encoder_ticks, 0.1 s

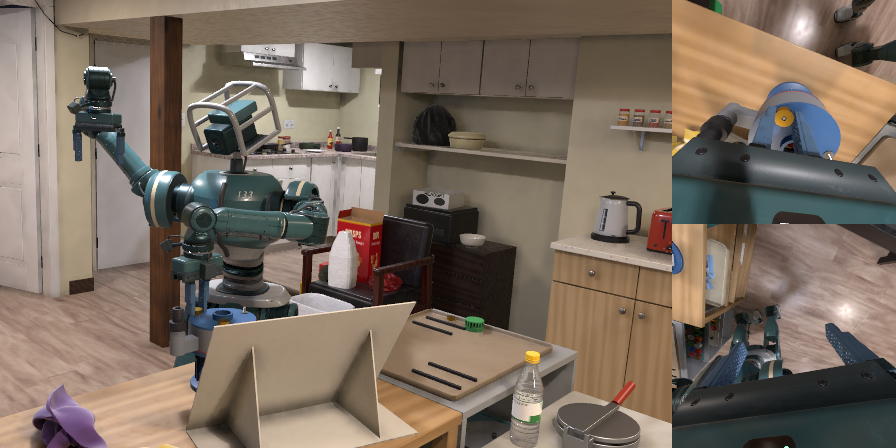R joints 0 134 40 98 -36 111 -144, 296 -292 467, 0 0 -100, 0 -100 0, 110. L joints 93 19 -83 65 -91 98 -70, 568 106 175, 0 -1 -100, -89 45 0, 24. Torso joints 411. Base. Camera 1948 683 652, -97 -19 -18, -20 98 5
2043,3577,2506,3158,1637,3313,404,110,3101,2261,1102,2789,1016,3159,1252,24,411,0,0,2048

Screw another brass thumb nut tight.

2044,3576,2506,3158,1636,3313,404,110,3102,2260,1102,2791,1016,3159,1189,11,411,0,0,2048
